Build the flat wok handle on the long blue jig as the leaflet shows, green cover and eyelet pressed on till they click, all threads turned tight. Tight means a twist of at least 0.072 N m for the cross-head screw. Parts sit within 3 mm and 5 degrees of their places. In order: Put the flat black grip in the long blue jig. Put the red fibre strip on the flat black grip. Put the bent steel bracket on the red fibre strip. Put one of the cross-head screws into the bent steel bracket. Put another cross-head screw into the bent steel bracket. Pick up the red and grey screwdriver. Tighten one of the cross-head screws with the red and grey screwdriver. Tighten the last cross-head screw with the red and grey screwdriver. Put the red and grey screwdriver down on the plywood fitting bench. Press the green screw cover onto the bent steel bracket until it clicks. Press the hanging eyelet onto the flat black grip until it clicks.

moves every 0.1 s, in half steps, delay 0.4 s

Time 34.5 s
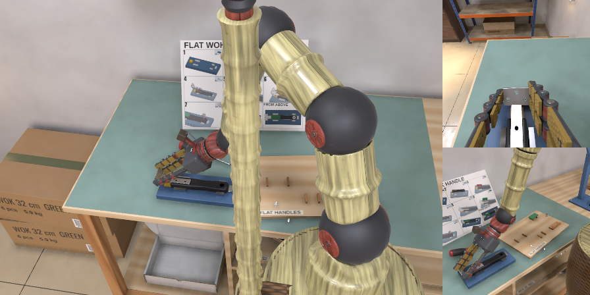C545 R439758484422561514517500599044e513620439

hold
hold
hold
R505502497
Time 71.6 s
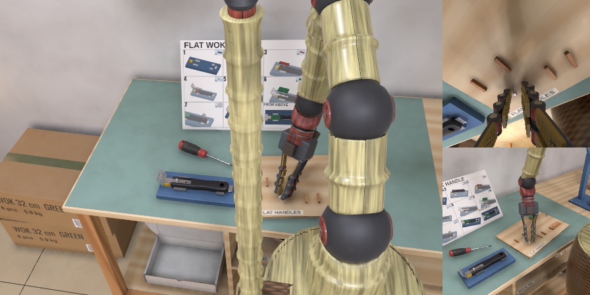C545 R528763468474592471574500432018e547603446

R500478497502550486500
R498490496501560483500
R498498496500564482500
R498498499500566482500
R500498497500566482500
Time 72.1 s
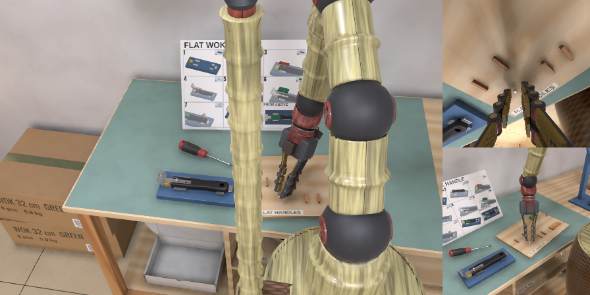C545 R527760468473593474565497424018e547600443

R498496496500566482500
R498496496500566482500
R500496497500566482500
R500498497500566484500
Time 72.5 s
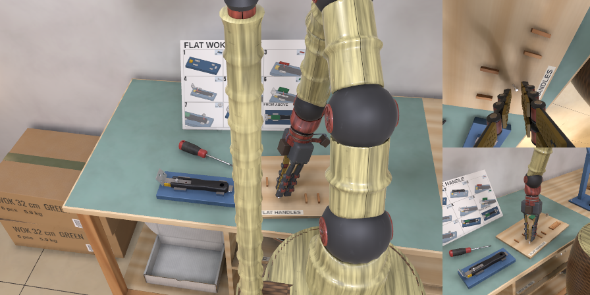C545 R527760467478597488516491402018e545595436

R498498496498566487500
R498498493496568489500
R498496496499568489500
R498498496498568490500
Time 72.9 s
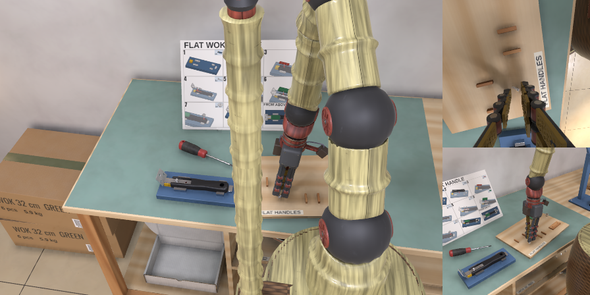C545 R526759467487599497466492406018e540592434

R498498496498568493500
R500498494500568494500
R500498494500570494500
R500498494500570497500
